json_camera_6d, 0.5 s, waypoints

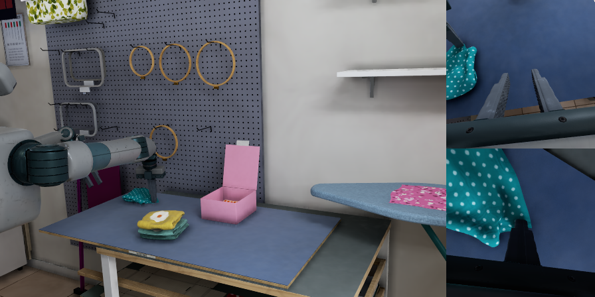R -326 242 2078, 7 95 32, 98 -1 -18, 0. L -579 156 1981, 53 84 -13, -51 19 -84, 42. Base. Camera 657, -4 -98 -20
{"right": {"position": [-0.326, 0.242, 2.078], "rotation": [0.165, -0.325, 0.931, 0.984, -0.009, -0.177], "gripper": 0.000}, "left": {"position": [-0.579, 0.156, 1.981], "rotation": [0.679, -0.506, -0.532, -0.513, 0.192, -0.837], "gripper": 0.042}, "base": [0.000, 0.000, 0.000]}

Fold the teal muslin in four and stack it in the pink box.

{"right": {"position": [-0.323, 0.250, 2.051], "rotation": [0.169, -0.248, 0.954, 0.984, -0.010, -0.176], "gripper": 0.000}, "left": {"position": [-0.579, 0.156, 1.981], "rotation": [0.679, -0.506, -0.532, -0.513, 0.192, -0.837], "gripper": 0.042}, "base": [0.000, 0.000, 0.000]}
